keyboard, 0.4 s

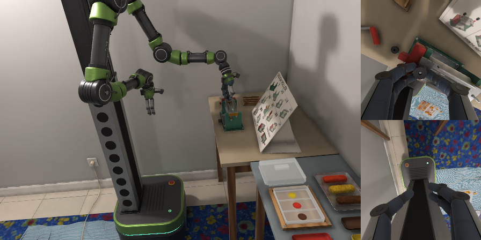R -246 697 1348, -1 100 -4, -2 -4 -100, 28, tips 0 -24 146, 12 22 147, -12 22 147. L 207 723 1476, 1 100 1, 40 1 -92, 15, tips 0 17 145, 12 -17 147, -12 -14 145. Base. Camera 1659, -6 50 86, 99 12 0

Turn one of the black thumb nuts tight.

L> a1 e45 l1 x15 thumb 0 0 1 index 0 1 -1
